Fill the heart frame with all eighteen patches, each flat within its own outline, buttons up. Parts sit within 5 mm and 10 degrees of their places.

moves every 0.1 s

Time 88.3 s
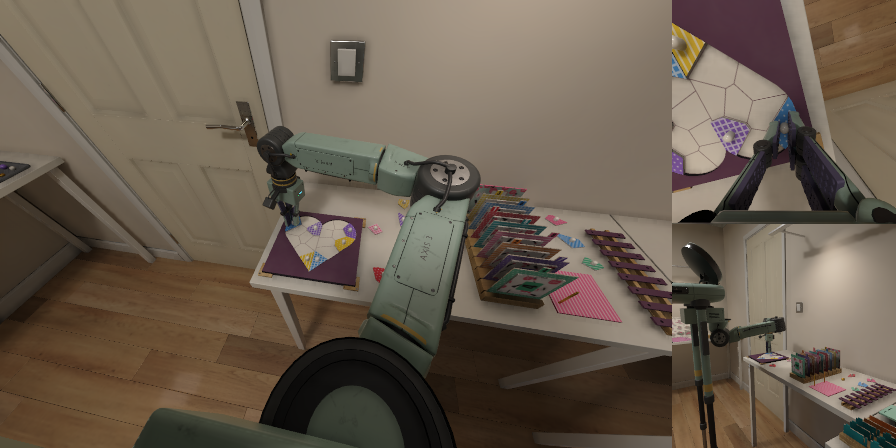C548 R467627370500600500411500545009e546563327 E510548

hold
R500501500500500500513
hold
hold
hold
hold
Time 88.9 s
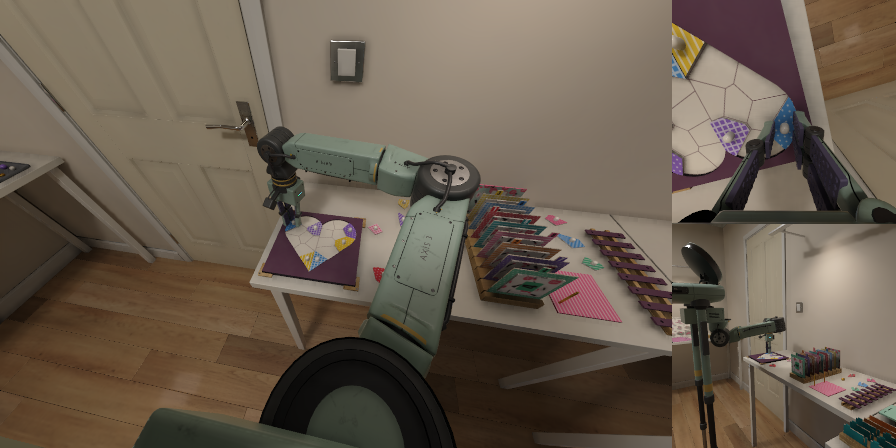C548 R467628370500600500411500545022e546564327 E510548

hold
R500496500
R500490500
R502483498500502500500
R507476496500504500500
R517478488500510500500
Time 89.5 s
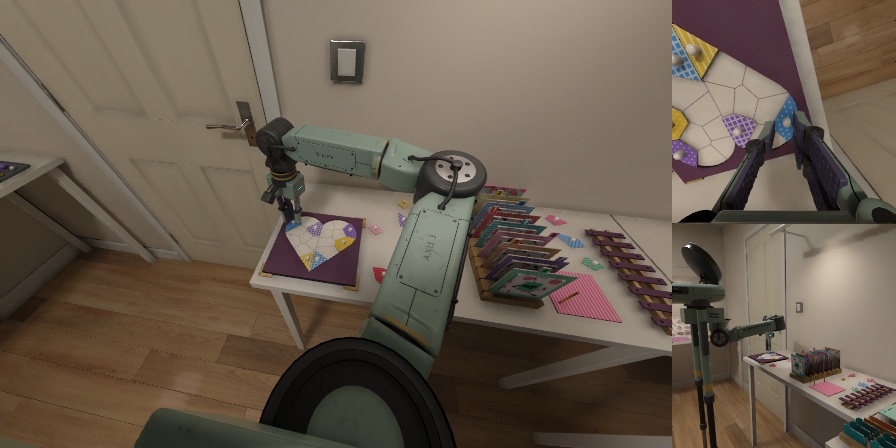C548 R468621369500600500412500548022e547560325 E510548

R532489478500519500500
R545497470500527500500
R552500465499531500500
R553500463499532500500
R555500462499533500500
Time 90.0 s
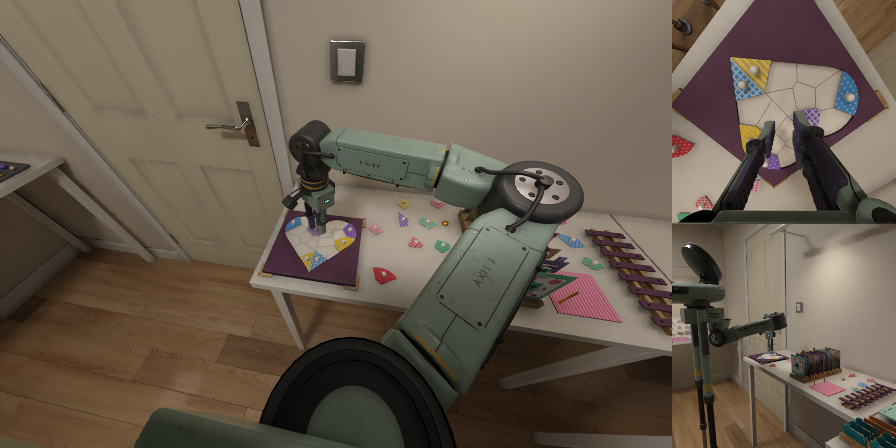C548 R491618353500600501444500583022e569555306 E510548

R554500463499533500500
R555500463500534500500
R554500463500533500500
R554501463499532500500
R548501467499529500500
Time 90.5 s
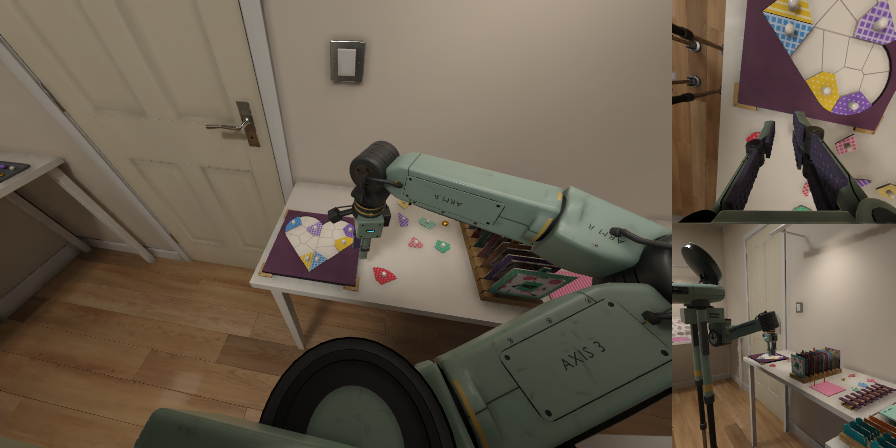C548 R520618334500600501501499600022e587552272 E510548

R538501474499523500500
R525505483499515500500
R512511493499507500500
R503514498
R500513500
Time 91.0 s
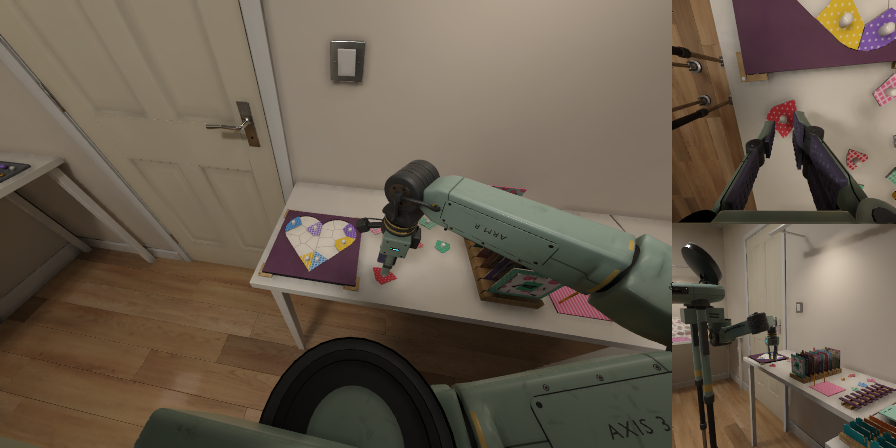C548 R531622326499600500525500597022e590554257 E510548

R500508500500500499500
hold
hold
hold
R500504500
R501509499
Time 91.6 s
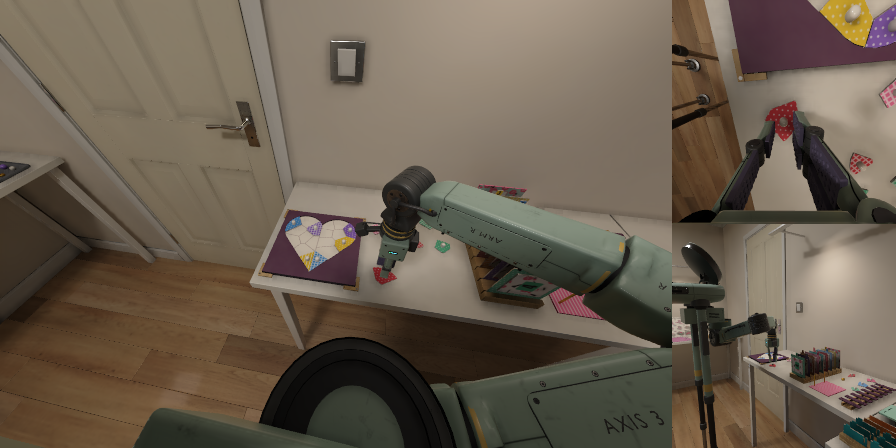C548 R532624326500600500525500597022e590555257 E510548

R501511499
R500511499
R500508500
R500505500
hold
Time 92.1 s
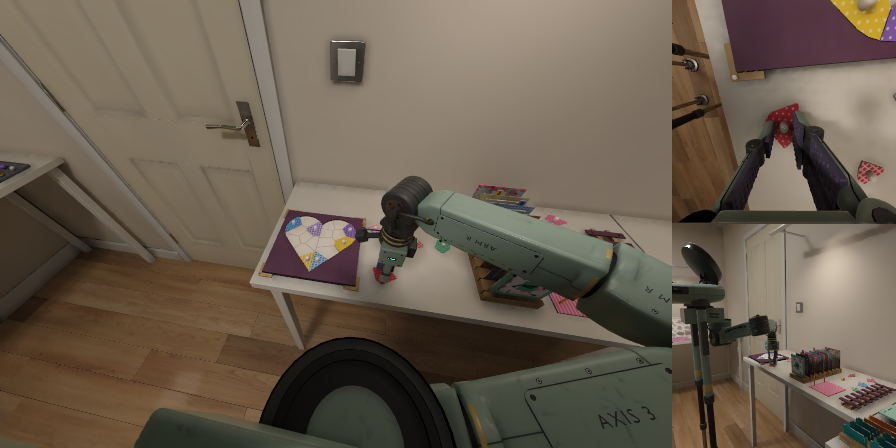C548 R532629325500600500525500597022e591557258 E510548

hold
hold
R500500500500500500485
hold
hold
hold
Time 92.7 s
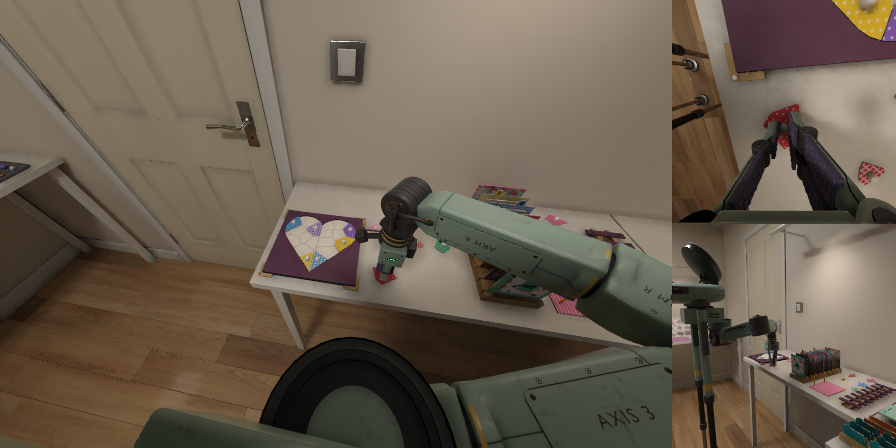C548 R532629325500600500525500597010e591557258 E510548

hold
hold
R498497502500500500496
R495492505
R486483512500498500500
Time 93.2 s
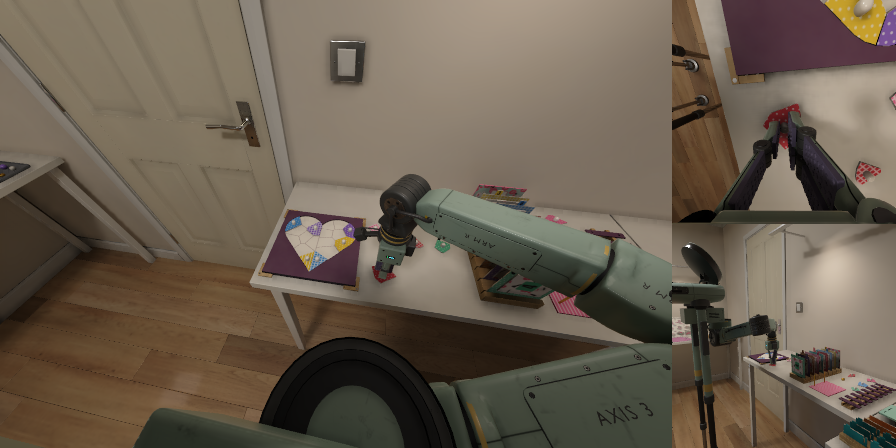C548 R531628326500600500525500597009e590556259 E510548

R475473523500497500500
R464472533500497500500
R456481539500496500500
R454491540500495500500
R454497541500496501500
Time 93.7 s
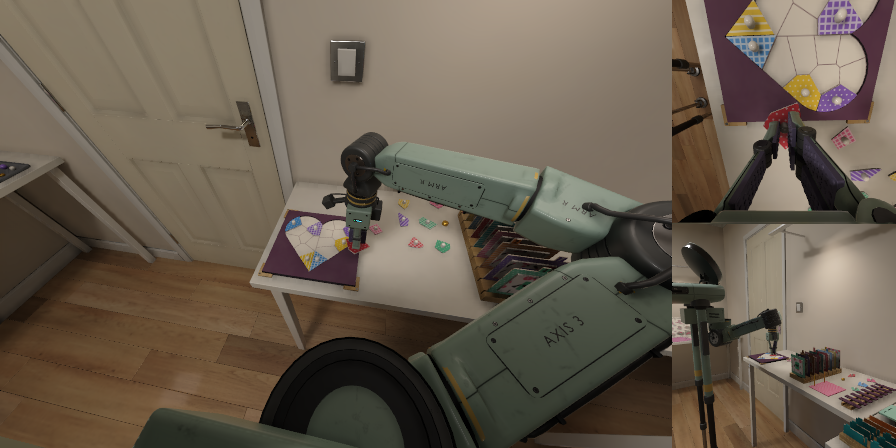C548 R511617343501600499518500598009e580549286 E510548

R453500542501496501500
R452501543501495500500
R453500542501495500500
R455500540501496501500
R461502535501496501500
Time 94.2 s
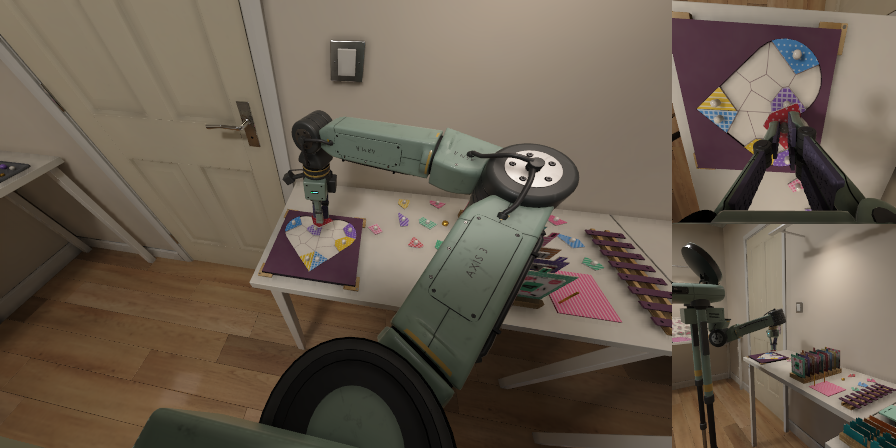C548 R486616365500600499510501599009e560551313 E510548

R471505526
R484509515501499500500
R494516508
R500517502
R501513500
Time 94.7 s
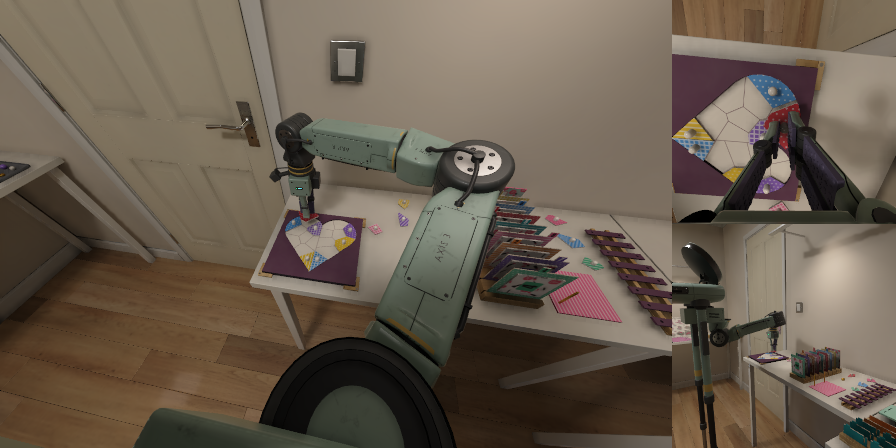C548 R478622373500600499508501600009e551554321 E510548

R501507500
R500503500
hold
hold
hold
R501502500
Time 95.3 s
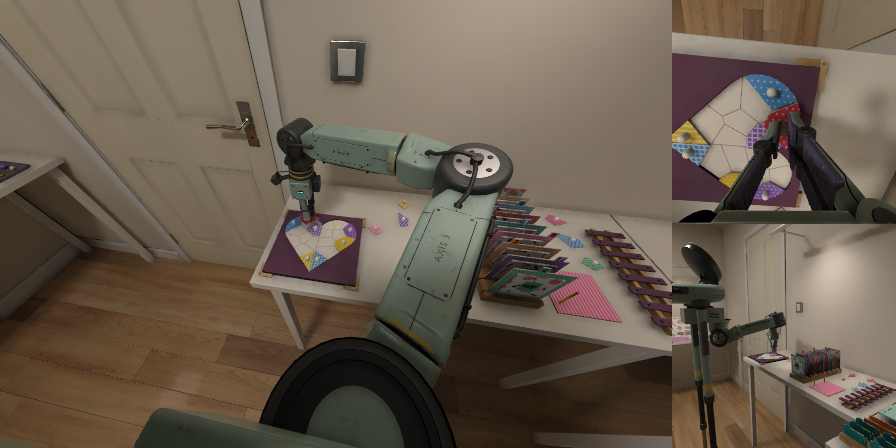C548 R478624373500600500508500600009e552555321 E510548

R501504500500501500500
R500505500
R500504500
hold
hold
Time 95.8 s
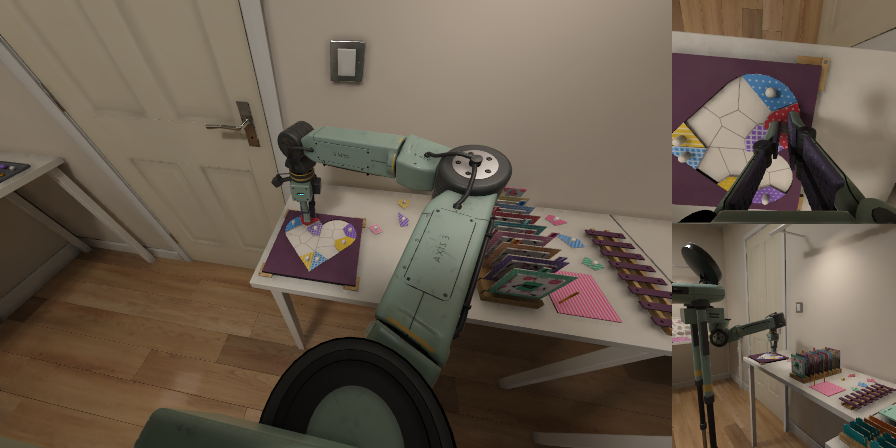C548 R478626373500600500509500600009e552556321 E510548

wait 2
R500501500
R500502500
R500502500
R500502500
R500502500
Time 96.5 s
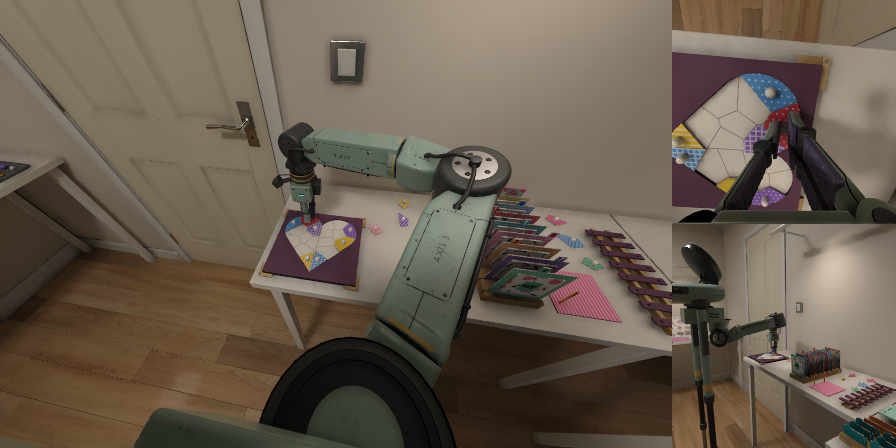C548 R478627373500600500509500600009e552556322 E510548

R500502500
R500502500
hold
hold
R500501500500500500512
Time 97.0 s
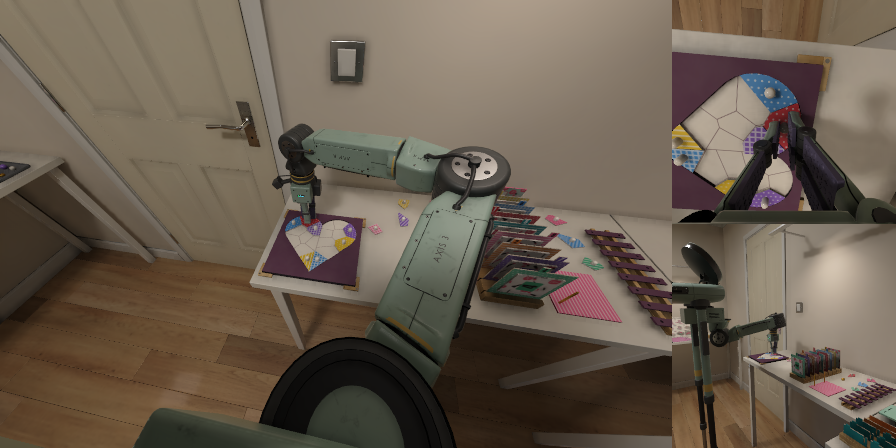C548 R478627373500600500509500600009e552557322 E510548

hold
hold
hold
R500498500
R500494500
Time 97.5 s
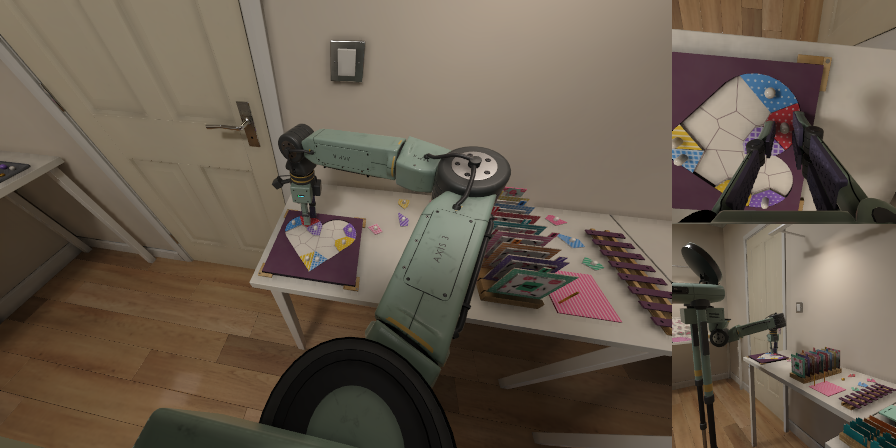C548 R478627373500600500509500600021e552557322 E510548

R500488500
R500479500
R500473500
R500478500
R501490500
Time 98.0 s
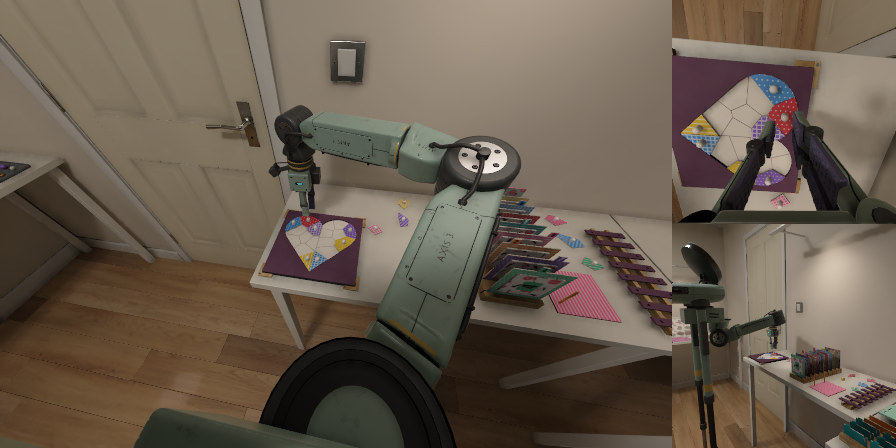C548 R478617373500600500509500600021e551552320 E510548

R501497501
hold
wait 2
B501499500
B502494500
R500500500 B504488500
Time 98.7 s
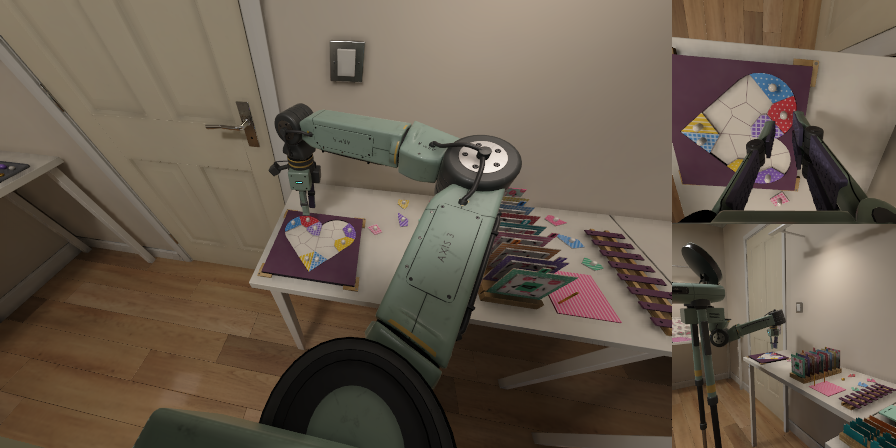C548 R478617373500600500509500600021e552552320 E510548

B507481500
B510476500
B512470500
B513467500
B514463500
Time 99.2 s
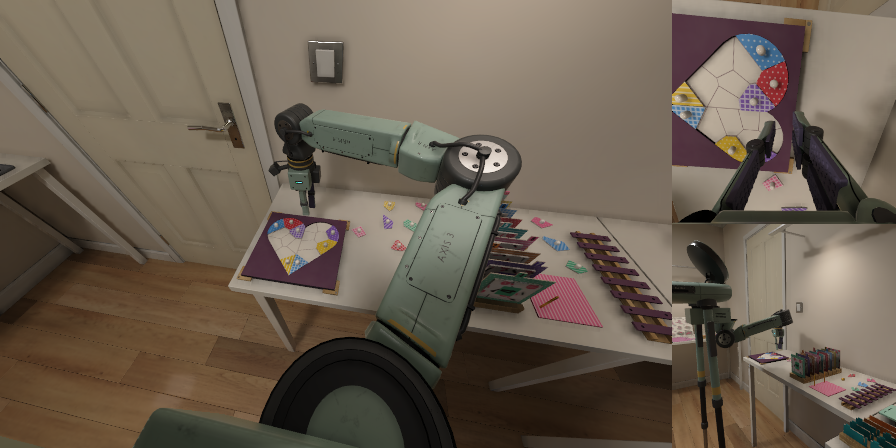C548 R478617373500600500509500600021e551552320 E510548

B515460500
B515459500
B516458500
B515459500
B515461500
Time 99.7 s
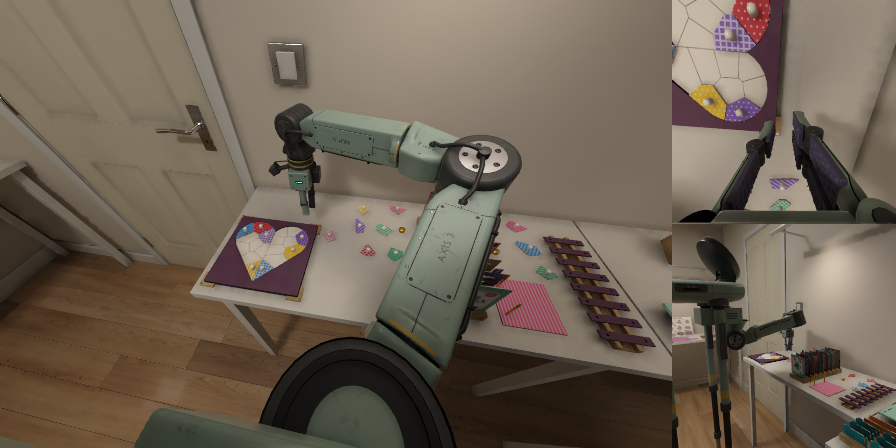C548 R478617373500600500509500600021e551552320 E510548

B514464500
B513467500
B511471500
B509476500
B507482500
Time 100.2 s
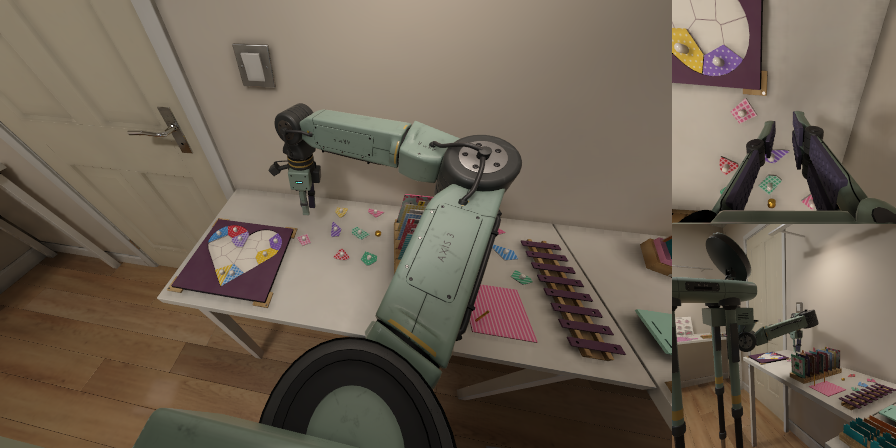C548 R478617373500600500509500600021e551552320 E510548

B505488500
B502494500
hold
hold
hold
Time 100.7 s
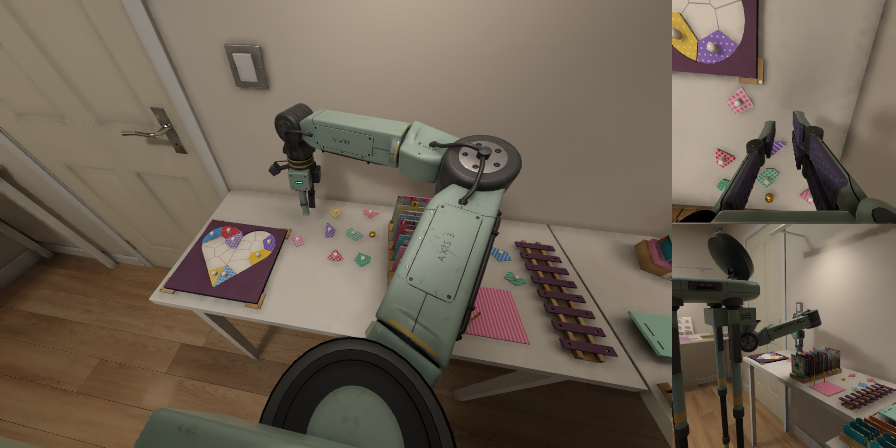C548 R478616373500600500509500600021e551552320 E510548

hold
hold
R505500503501501500500
R513500507
R530500515502503500500
R542500522503505500500
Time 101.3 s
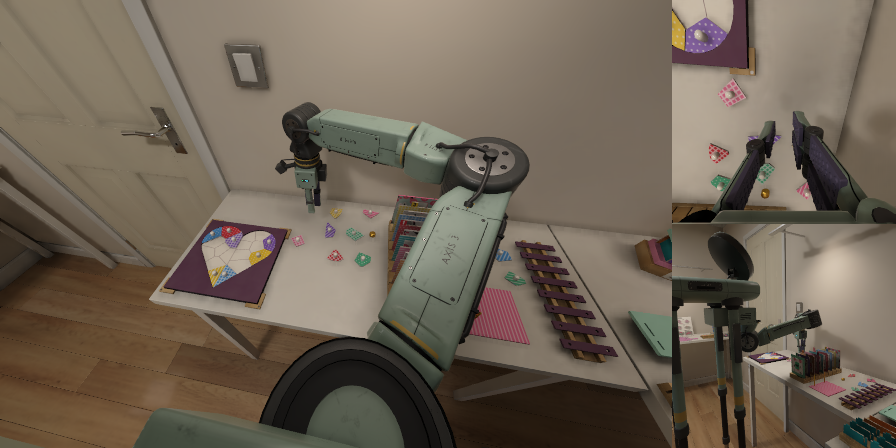C548 R485617377500600502511498599021e554552318 E510548

R542501522503505500500
R535504519502504499500
R520511511
R507517504
R501516501501500500500
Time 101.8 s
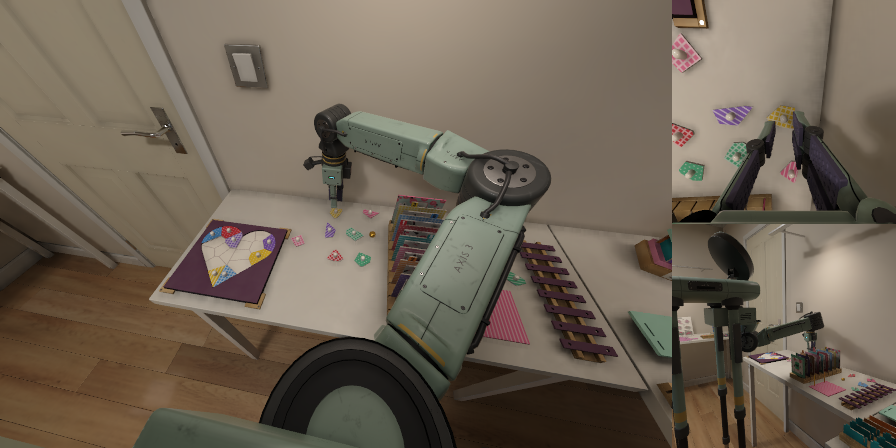C548 R499621384501600504517496598021e560555315 E510548

R500511500
R500505499
hold
hold
hold
R501505500
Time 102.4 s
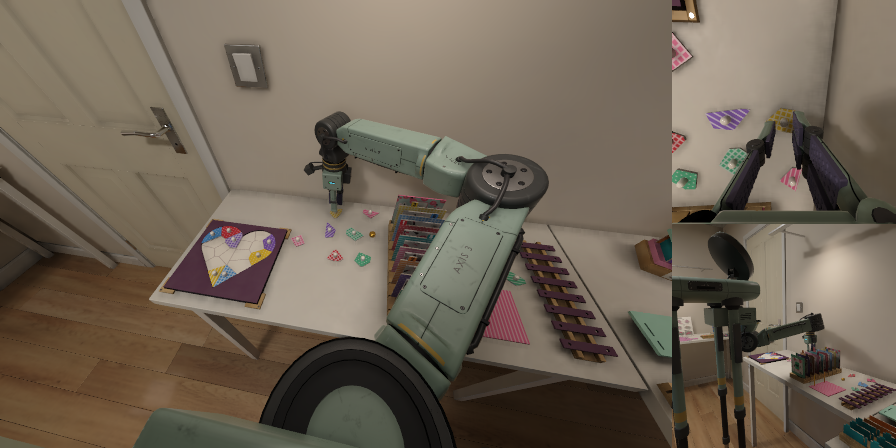C548 R499624384501600505517495598021e560556315 E510548

R502509500
R501511499
R500510499
R500508500
R500505501
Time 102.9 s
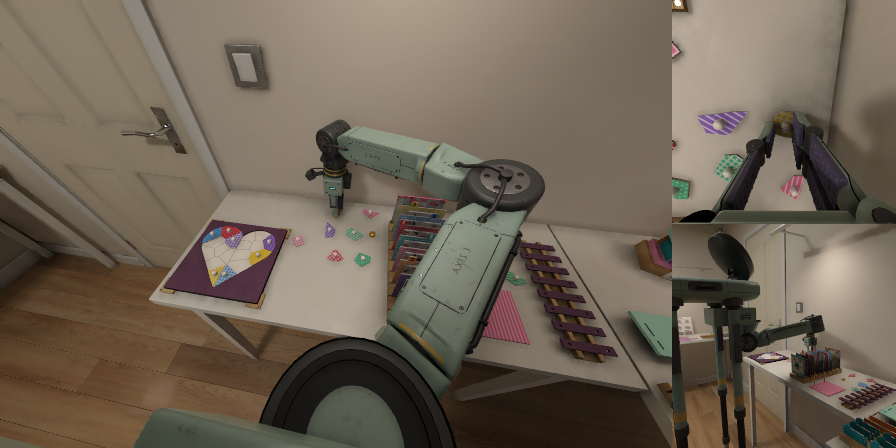C548 R500629384501600505517495598021e561559315 E510548

hold
R500501500
hold
hold
R500500500500500500486
hold
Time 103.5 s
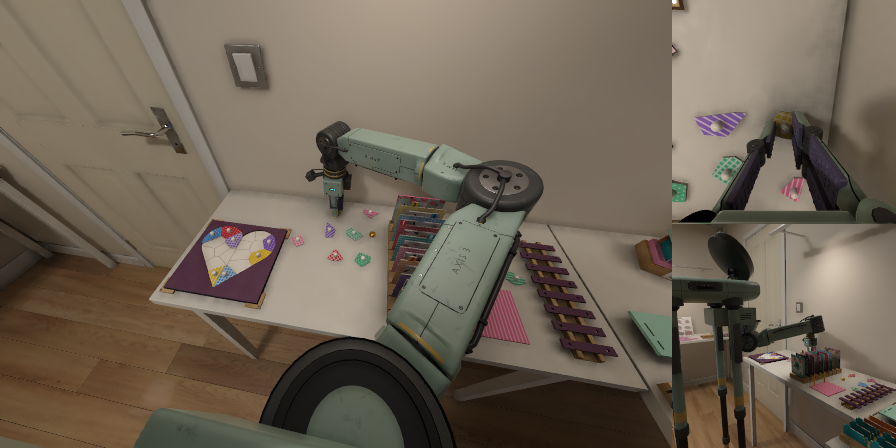C548 R500629384501600505517495598018e561559315 E510548

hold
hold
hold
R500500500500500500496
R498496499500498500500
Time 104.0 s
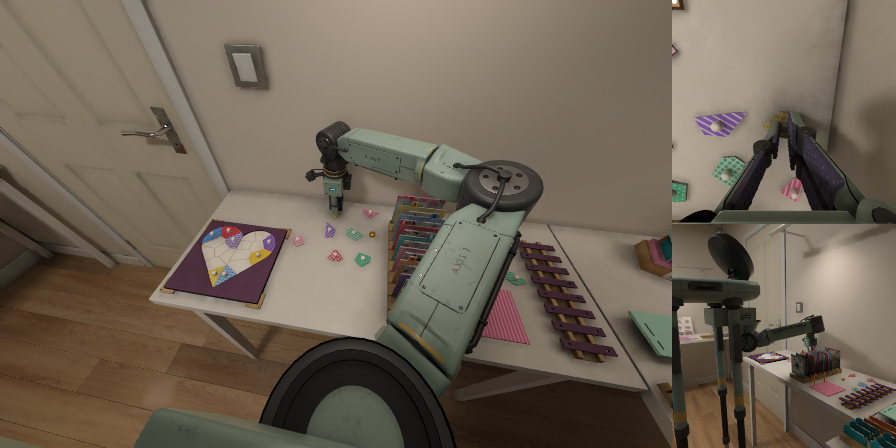C548 R500629384501600505517495598009e561559315 E510548

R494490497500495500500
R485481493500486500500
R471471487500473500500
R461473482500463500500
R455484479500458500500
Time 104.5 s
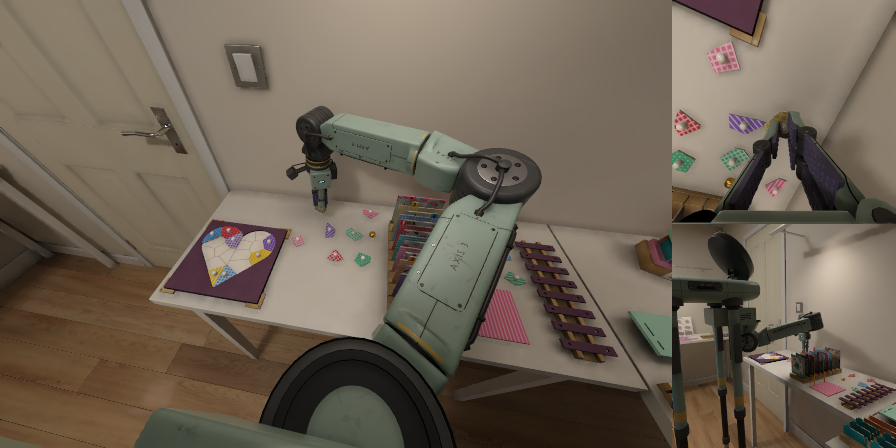C548 R486618378498600506472494596010e558555317 E510548

R453495478499457500500
R453499479499456500500
R454500479499456500500
R453500478500455500500
R452500478500456500500
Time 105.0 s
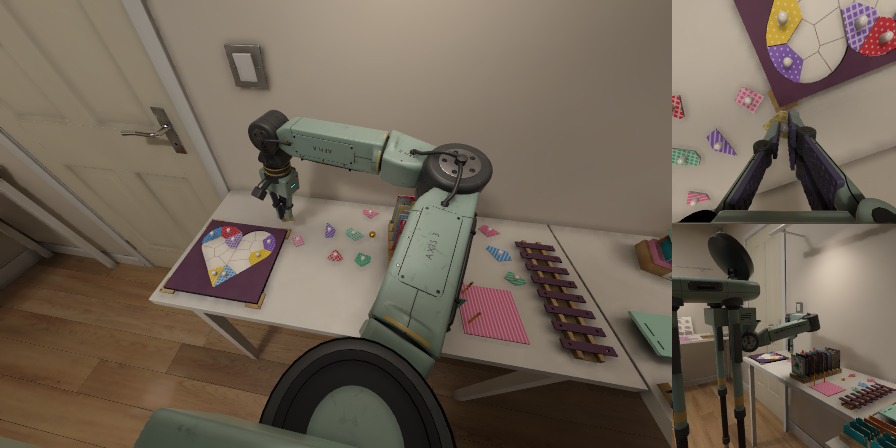C548 R463617367496600503415495553009e547557325 E510548

R453500478500456500500
R459501481500461500500
R467502485500469501500
R478506490499479501500
R490513496500491500500
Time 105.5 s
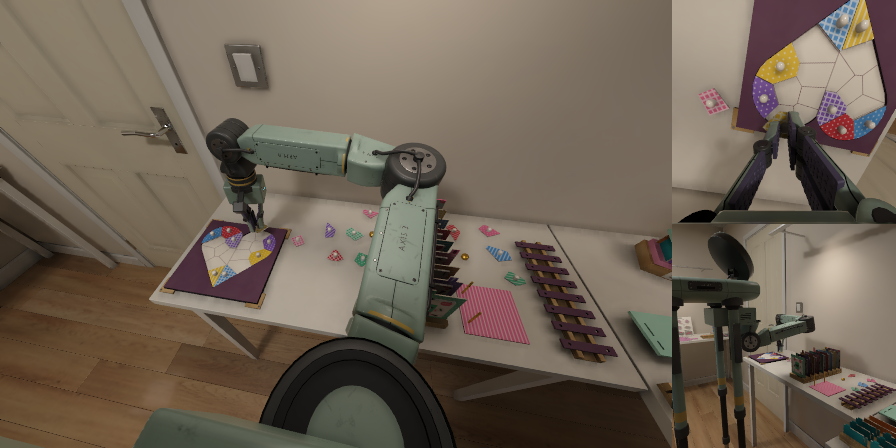C548 R443619358495600499401495490009e533561332 E510548

R498516499500498500500
R500514499
R500508500
hold
hold
hold
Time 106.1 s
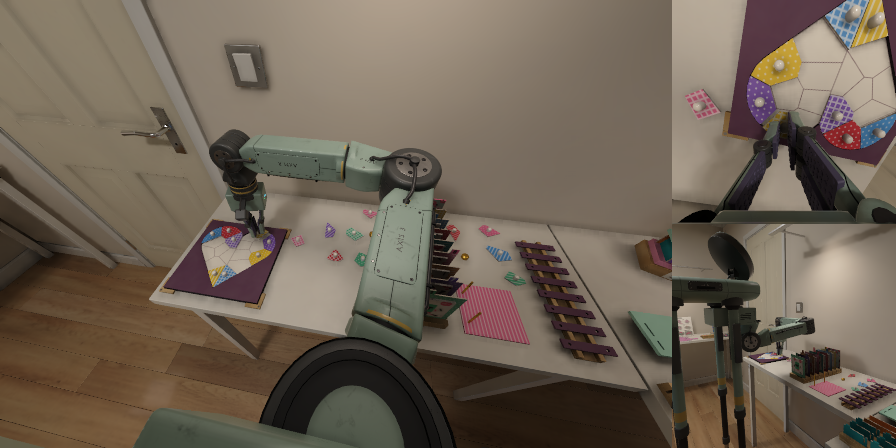C548 R443624358495600499401495490009e533564333 E510548

R501502501500499500500
R501504501
R501506501
R501506500
R502505501
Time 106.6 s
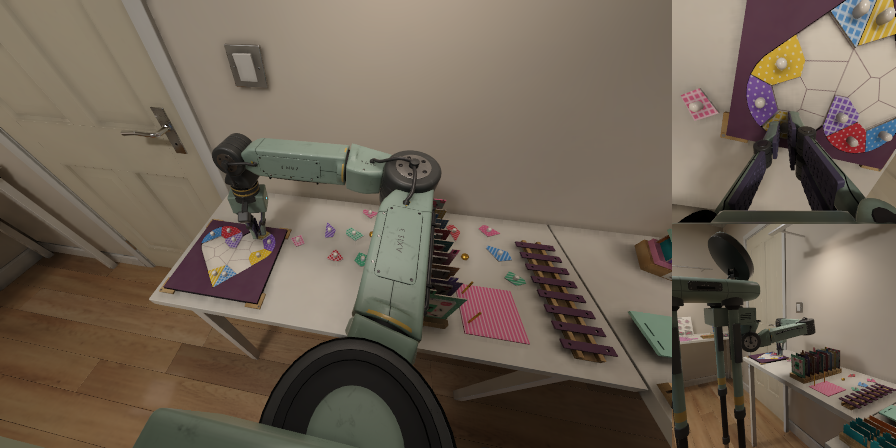C548 R443626358495600499401495489009e533565333 E510548

R502503501
R502502501
R501502500
R500501500
hold
R500501500500500501500
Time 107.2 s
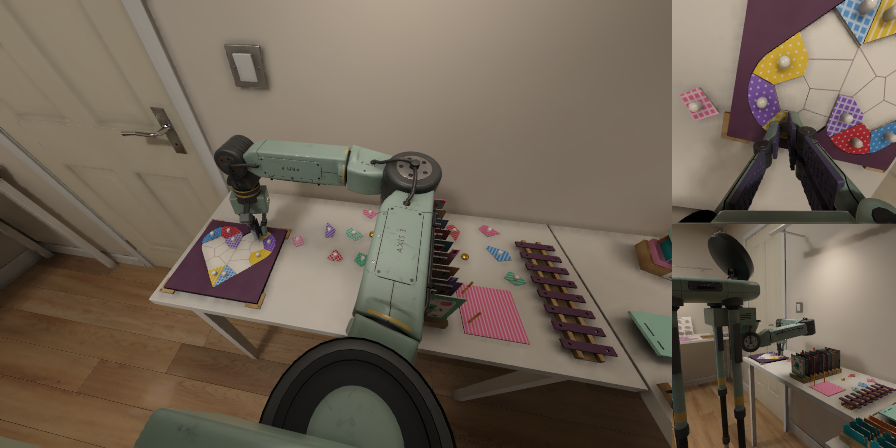C548 R444627359496600499401496489009e533565333 E510548

hold
hold
R500501500500500500512
hold
R500500500
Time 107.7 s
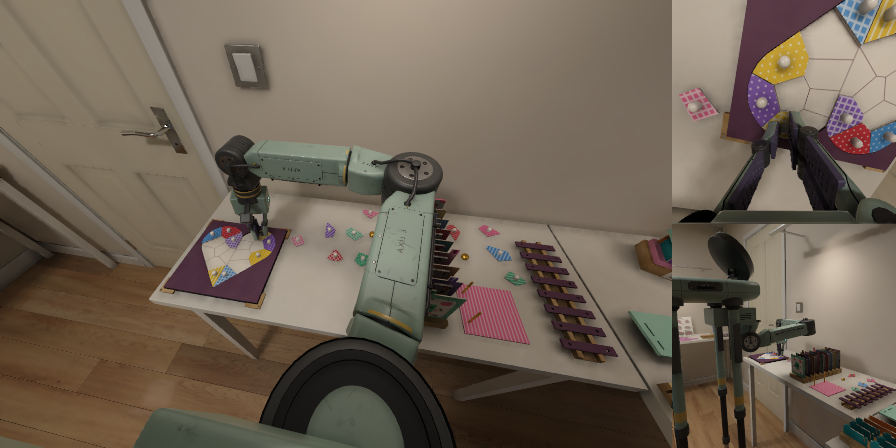C548 R444628359495600500401495489016e534565333 E510548

hold
R500499500
R500495500
R501487500
R505472500500501500500
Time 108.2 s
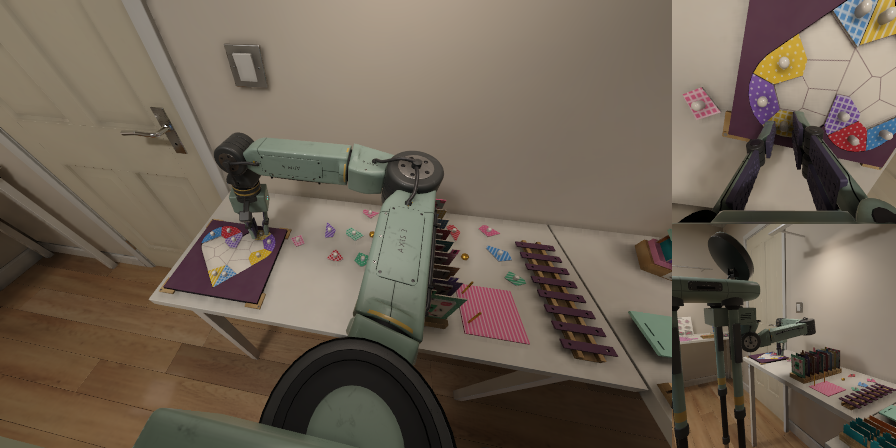C548 R444626358495600500401495489021e534564332 E510548

R512458499500503500500
R526451497500506500500
R540451496500508500500
R549453496499510500500
R553455495499511500500
